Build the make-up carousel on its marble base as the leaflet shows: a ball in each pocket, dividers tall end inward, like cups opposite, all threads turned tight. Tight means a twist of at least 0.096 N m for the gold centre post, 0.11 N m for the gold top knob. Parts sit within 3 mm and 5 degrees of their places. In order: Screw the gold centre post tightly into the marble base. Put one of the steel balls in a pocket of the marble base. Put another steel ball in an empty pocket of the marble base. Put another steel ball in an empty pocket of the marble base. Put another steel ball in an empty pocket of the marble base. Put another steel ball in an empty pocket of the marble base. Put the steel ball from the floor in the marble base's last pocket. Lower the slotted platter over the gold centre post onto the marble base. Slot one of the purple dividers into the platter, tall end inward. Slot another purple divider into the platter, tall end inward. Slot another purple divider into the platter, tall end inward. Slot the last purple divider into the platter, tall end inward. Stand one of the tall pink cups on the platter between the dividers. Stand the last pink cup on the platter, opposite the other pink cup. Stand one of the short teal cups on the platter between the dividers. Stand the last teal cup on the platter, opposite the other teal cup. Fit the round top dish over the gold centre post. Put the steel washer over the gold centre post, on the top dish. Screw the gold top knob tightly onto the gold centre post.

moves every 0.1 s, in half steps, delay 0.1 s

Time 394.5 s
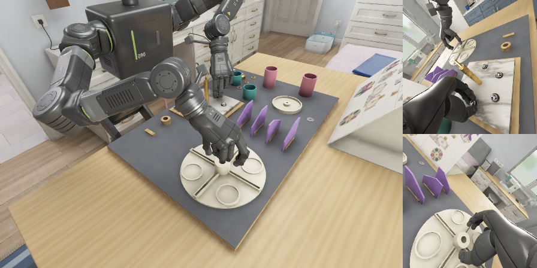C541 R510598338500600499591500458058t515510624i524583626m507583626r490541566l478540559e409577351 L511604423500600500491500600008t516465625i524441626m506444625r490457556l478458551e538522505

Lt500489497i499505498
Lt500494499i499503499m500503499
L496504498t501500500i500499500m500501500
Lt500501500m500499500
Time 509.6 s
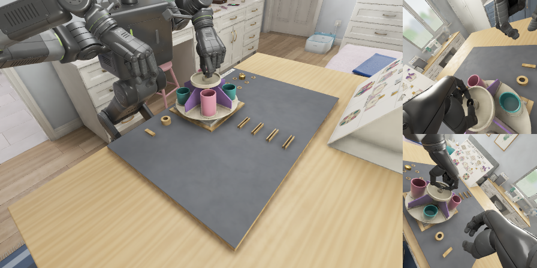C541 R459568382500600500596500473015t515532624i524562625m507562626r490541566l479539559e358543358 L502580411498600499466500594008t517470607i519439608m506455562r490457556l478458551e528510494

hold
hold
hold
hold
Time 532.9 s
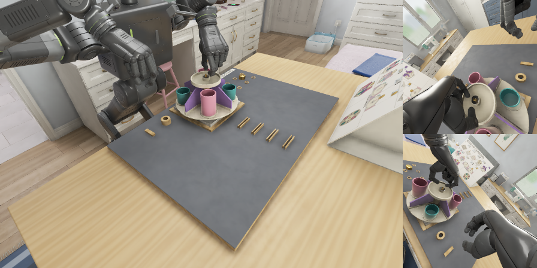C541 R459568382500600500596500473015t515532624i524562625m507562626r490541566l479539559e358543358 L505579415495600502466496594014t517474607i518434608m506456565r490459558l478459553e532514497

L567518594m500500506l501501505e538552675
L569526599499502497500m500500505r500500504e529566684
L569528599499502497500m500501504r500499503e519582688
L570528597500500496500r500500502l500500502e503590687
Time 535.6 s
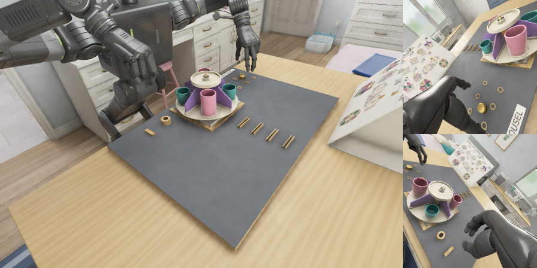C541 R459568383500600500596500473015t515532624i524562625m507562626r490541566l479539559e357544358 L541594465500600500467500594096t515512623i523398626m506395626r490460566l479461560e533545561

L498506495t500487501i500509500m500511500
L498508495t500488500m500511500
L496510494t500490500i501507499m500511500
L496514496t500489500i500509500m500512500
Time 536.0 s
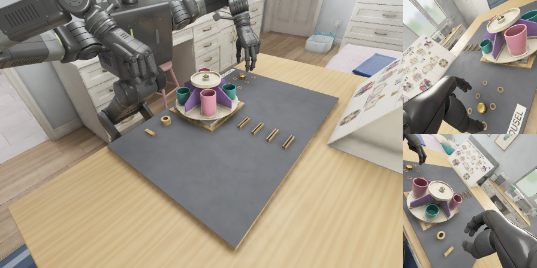C541 R459568383500600500596500473015t515532624i524562625m507562626r490541566l479539559e357544358 L541595465500600500467500594079t515500625i523407626m506405626r490460566l479461560e533545561

L496516496t500488500i500510500m500512500
L498520495i500510500m500505500
L498522495t500498500i500504500m500505500
L498522495t500498500i500504500m500503500
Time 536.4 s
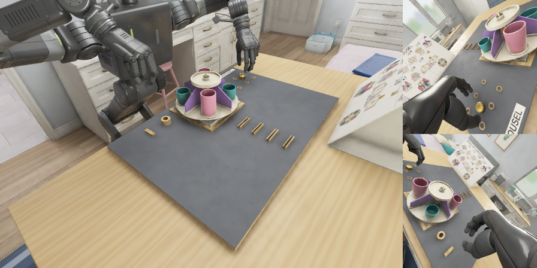C541 R458568383500600500596500473015t515532624i524562625m507562626r490541566l479539559e357544358 L541598465500600500467500594051t515485625i523419626m506420626r490460566l479461560e533546561

L498518495i500501499m500503499
L496514494t500493499i500504499m500504499r500500498l500500498
L496512494t500499500i500502500m500501500r499500500l501500500
L496510494i500501500r500500501
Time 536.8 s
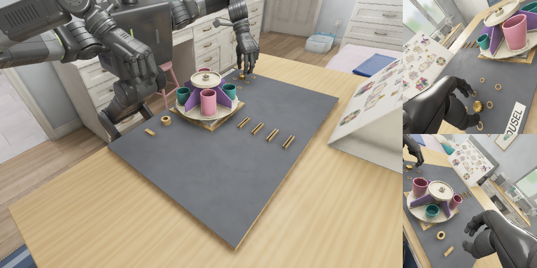C541 R459568383500600500596500473015t515532624i524562625m507562626r490541566l479539559e357544358 L541601465500600500467500594045t515483625i524422625m506424625r490460566l479461559e533547561

L497510496r500500501l500500501
Lm500499500
hold
L496502494
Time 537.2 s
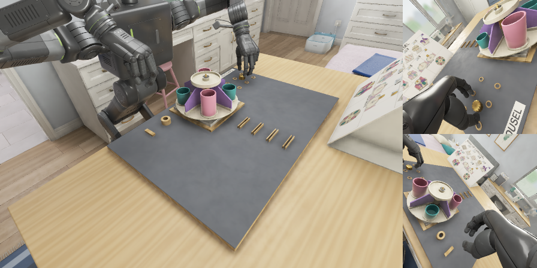C541 R459568383500600500596500473015t515532624i524562625m507562626r490541566l479539559e357544358 L541603465500600500467500594044t515483625i524423625m506424625r490460566l479461560e533548561

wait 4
L496502494
hold
hold
L496504494t500499500m500501500
L496514494t500494500i500504500m500505500
L496526496
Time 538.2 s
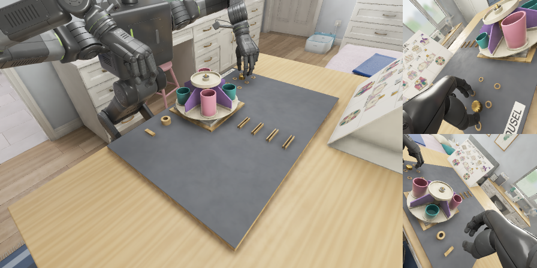C541 R459568383500600500596500473015t515532624i524562625m507562626r490541566l479539559e357544358 L540603465500600500467500594044t515482625i524423625m506423625r490460566l478461560e533548561

L497532496t500495500i500504500m500505500
L497530496t500495500i500504500m500505500
L496518494t500495500i500504500m500505500
L496508494t500495500i500504500m500505500
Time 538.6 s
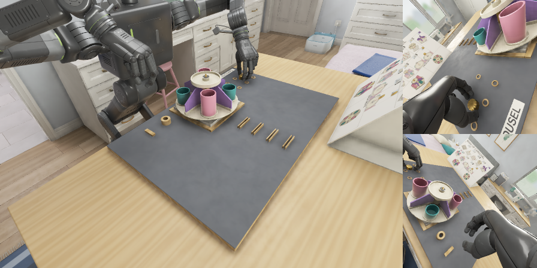C541 R459568383500600500596500473015t515532624i524562625m507562626r490541566l479539559e357544358 L541608465500600500467500594031t515476625i524429625m506430625r490460566l478461560e534549561

Lt500501500i500504500m500505500
Li500504500m500505500
Li500504501m500501500
Li500504501m500499500
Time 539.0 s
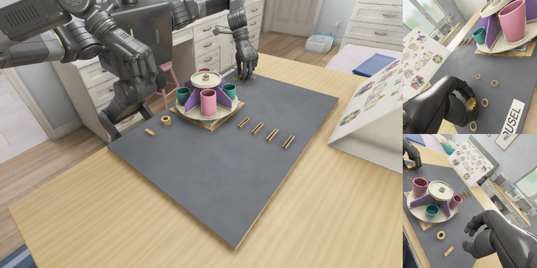C541 R459568383500600500596500473015t515532624i524562625m507562626r490541566l479539559e357544358 L540608465500600500467500594026t515475625i524434625m506436626r490460566l478461560e534549560

Li500505500
Li500507500
L494492490t500495499i500504499m500502499
L488478483502498501500t501489497i499504498m500505498r500500498l501500498
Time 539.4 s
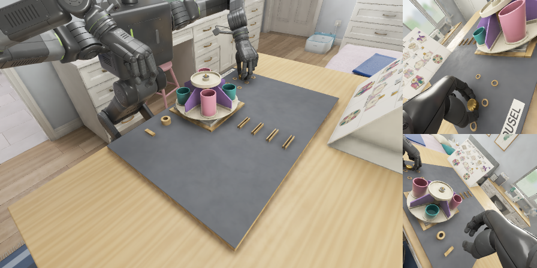C541 R459568383500600500596500473015t515532624i524562625m507562626r490541566l479539559e357544358 L540608465500600500467500594026t515477625i524438626m506434626r490460566l478461560e534549560

L475462465500490500500t501483496i499505497m500507498r500500497
L462450446500482500500i499507497l501499497
L450442426501472498500t502487497r500500497
L442438415503466499500t502487497i498509498m500506498r500500497l501500497
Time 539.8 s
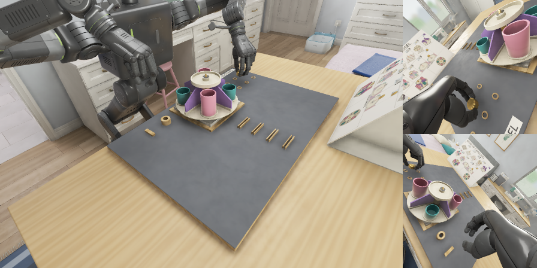C541 R459568383500600500596500473015t515532624i524562625m507562626r490541566l479539559e357544358 L537602460500600499461501592021t515473624i524437625m506436625r490460563l479461557e537544554

L437440411502462501500l500500498
L439440412500460500500t502486497r500500497l500500498e501436418
L439440412500458500500l500500498e490434417
L440440414500458500500e477436420
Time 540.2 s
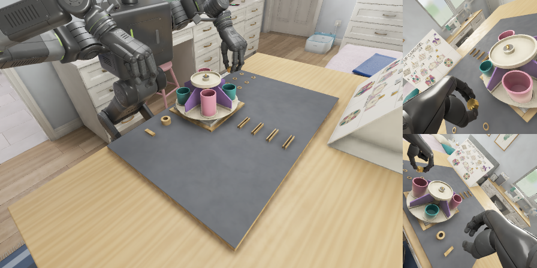C541 R459568383500600500596500473015t515532624i524562625m507562626r490541566l479539559e357543358 L524588442500600500437500577021t515473624i523438626m506437625r490460560l479460554e541528528

L438440413500458500500t503486496r500499497l500499498e470444425
L440440414500460500500e461450429
L438440413500462500500e458456437
L442446415500468500500e457464447
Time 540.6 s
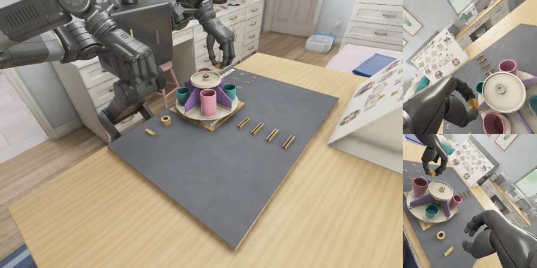C541 R459568383500600500596500473015t515532624i524562625m507562626r490541566l479539559e358543358 L512576425500600500417500556021t515473624i523438626m506437625r490459557l478459552e532513500

L448472425500476500500r500499499l500499499
L459500439500486500500
L476520463
L489524481498498499500m499506497r499498499
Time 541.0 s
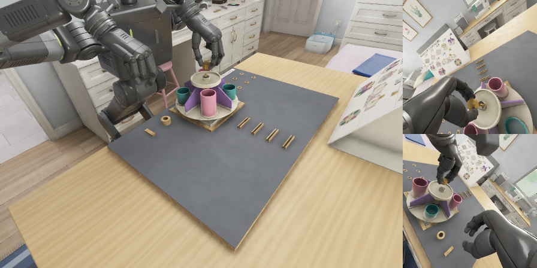C541 R458568382500600500596500473015t515532624i524562625m507562626r490541566l479539559e358543358 L502571412500600500410499544021t515473624i523438626m506437625r490458556l478458551e520507482

L498516495
hold
hold
hold
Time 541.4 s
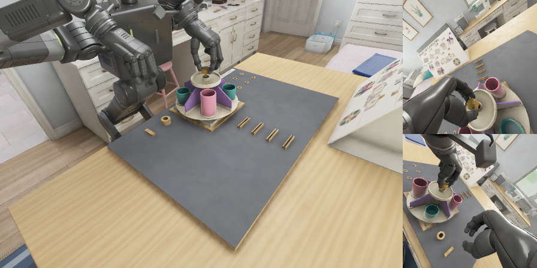C541 R459568383500600500596500473015t515532624i524562625m507562626r490541566l479539559e358543358 L502574411500600500410500543021t516473624i523438626m506437624r490457556l478458551e519508479

hold
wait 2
L497502496502500496500
L496502496502500492500
L496502496502500492500t501486497i499509497
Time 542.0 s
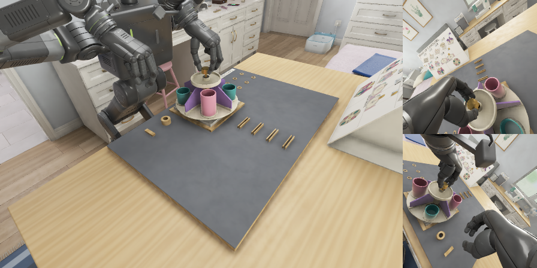C541 R459568383500600500596500473015t515532624i524562625m507562626r490541566l479539559e358543358 L502574411500600500410500543021t516473624i523438626m506437624r490457556l478458551e519508478

L497504496
L499506497
L499506497
L499506497
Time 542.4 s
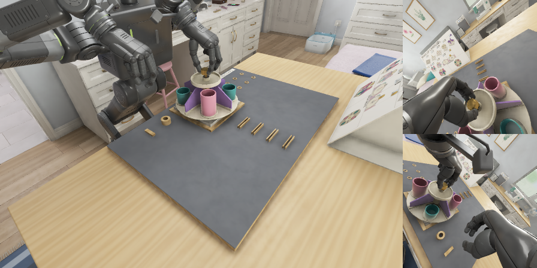C541 R459568383500600500596500473015t515532624i524562625m507562626r490541566l479539559e358543358 L501575411504600500410503543021t515474624i524438626m506438624r490457556l478458551e518508477

L497508496
L497508496
L497508496
L499506497
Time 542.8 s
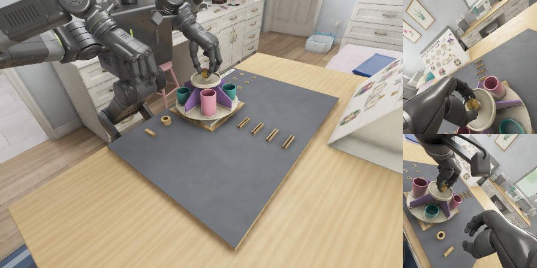C541 R459568383500600500596500473015t515532624i524562625m507562626r490541566l479539559e358543358 L501576411504600500410503543020t515473624i524438626m506437624r490457556l478458551e518509477

Lt502488497i499507498m500505499
R495502497 L495502497t502486496i499508497m500506498
L496502498
Lt502487497i498509497
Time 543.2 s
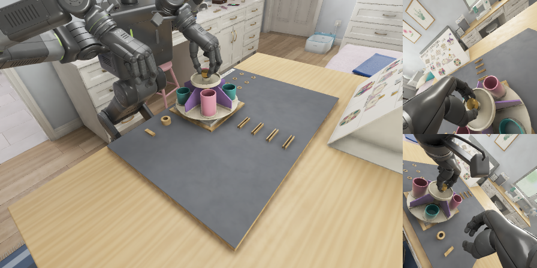C541 R459569383500600500596500473015t515532624i524562625m507562626r490541566l479539559e358543358 L501577411504600500410503543020t515472624i524438626m506437625r490457556l478458551e518509477

hold
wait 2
L499502497500516500500
L499502497500538500500t502489497
L499502497500570500500
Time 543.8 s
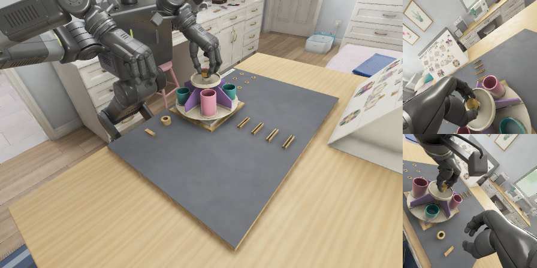C541 R458569383500600500596500473015t515532624i524562625m507562626r490541566l479539559e358543358 L501577411504600500413503549020t515473624i524438626m505437625r490457556l478458551e519509477

L499502497500594500500e590542625
L498502499500610500500i499508497m501505498
L498502499500612500500i499508498
L498502499498606499500t501489498e574576617
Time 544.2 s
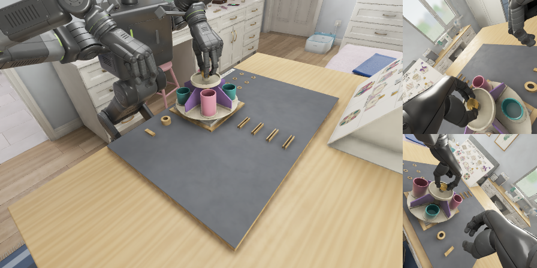C541 R459569383500600500596500473015t515532624i524562625m507562626r490541566l479539559e358543358 L501577411503600499460502591020t515473624i524438625m506437624r490457556l478458551e530515489

R496502496 L498502499498596499500t501490498
L498502499500592500500
L499502497500590500500e555614552
L501502498499590502500e547636528
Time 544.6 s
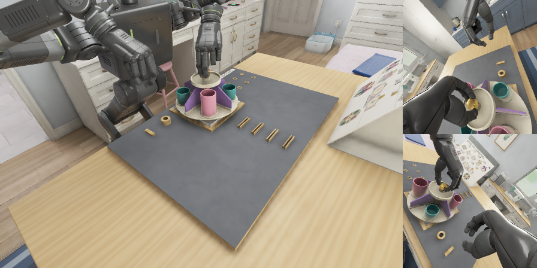C541 R458569383500600500596500473015t515532624i524562625m507562626r490541566l479539559e357544358 L501577411502600497524503597021t515473624i524438626m507436625r490457556l478458551e540527498

L503502499501590503500e533628510
L501502498502584501500
L498502499500558500500
hold
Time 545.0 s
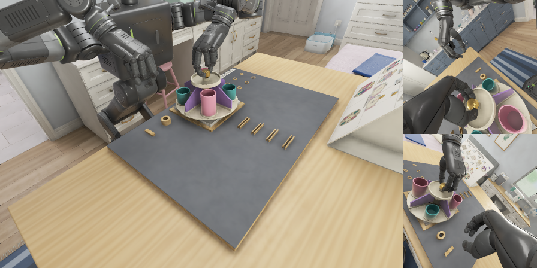C541 R458569383500600500596500473015t515532624i524562625m507562626r490541566l479539559e357544358 L501577411499600496573503568021t515473624i524438626m507437624r490457556l478458551e544547492

hold
hold
Lt503490497
L499502497503500499500t501495499i499504499m500503499
L500504496506500496500t500501500i500501500m500501500
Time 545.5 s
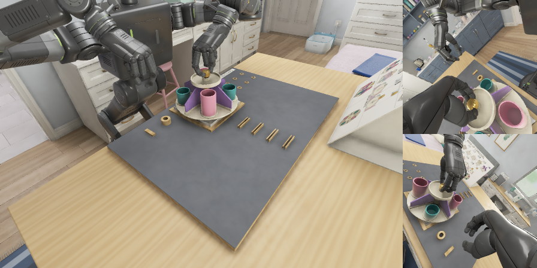C541 R458569383500600500596500473015t515532624i524562625m507562626r490541566l479539559e358543358 L501577411499600496577503564021t515473624i524438626m507436625r490457556l478458551e543549490

L499506484508496497500i500499500m500499500
L500506464505488498500t500502500i500498500m500498500
L496506454503482499500t500502500i500498500m500497500
L484504456500480500500t500501500i500497500m500496500
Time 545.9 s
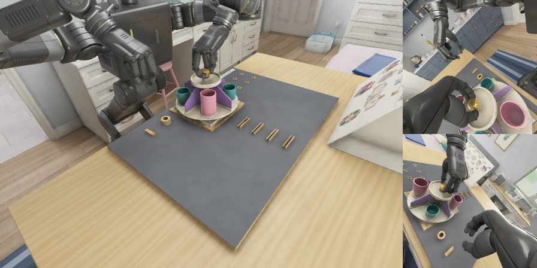C541 R458569383500600500596500473015t515532624i524562625m507562626r490541566l479539559e358543358 L502577409500600500575500566025t515476625i525436626m507436625r490457556l478458551e542548487

L474502467500480500500t500503499i500491499m500494500r500502504l501502502
L470500476500480500500i499492499l501503503
L470500489500480500500t502501499r500502507l501502505
L469500500498480499500t505499500i499498500m500498501r500500504
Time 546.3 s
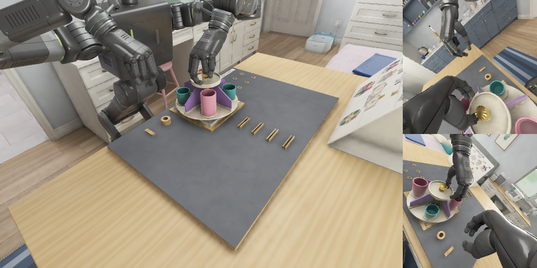C541 R459569383500600500596500473015t515532624i524562625m507562626r490541566l479539559e357544358 L499578402500600500565499576038t511482624i524429625m507430625r490459558l479460553e540546483

L471500513500480500500t507498500r500500504l500500503
L477502524500480500500t511500501e524488572
L488502532500478500500t513505502i500501500r500500502l500500502
L505504534500478500500t511510503r500500502
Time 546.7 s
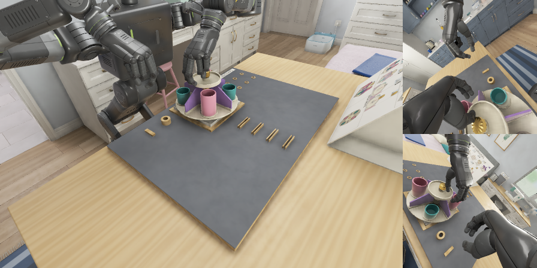C541 R458569382500600500596500473015t515532624i524562625m507562626r490541566l479539559e357543358 L494577403501600500555500583029t510472622i523427625m507428626r490459563l478461557e540542484

L523506525499478502500t505511502l501500502
L532504512499478502500t499506501
L530502499500480500500t495501500r500501501
L529500487500480500500t494499500
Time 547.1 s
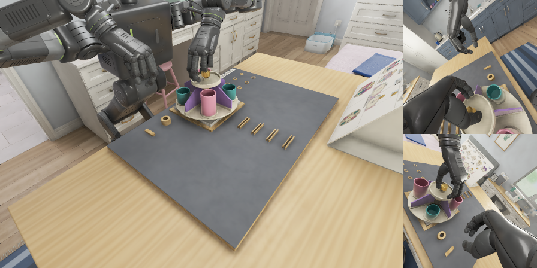C541 R459569383500600500596500473015t515532624i524562625m507562626r490541566l479539559e358543358 L498578409500600499542500591039t522482625i523428625m507428626r490459565l479461559e542540491

L526500479500480500500t493497499
L521500470500480500500t493495499
L510500467500480500500t495493499
L497500465500480500500t498492499
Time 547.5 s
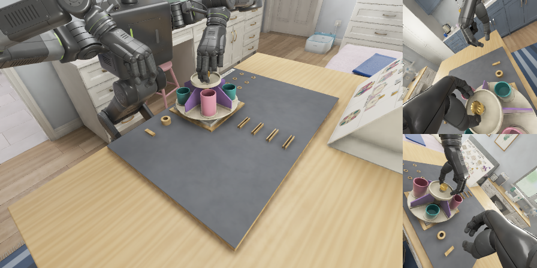C541 R458569383500600500596500473015t515532624i524562625m507562626r490541566l479539559e357543358 L502578407500600500531500595043t516486625i523428625m507428626r490460566l479461559e542540491

L484502470500480500500
L477502480500480500500t502495500
L472502493500480500500t504497500e511488537
L471502505500480500500t506499501e512484548
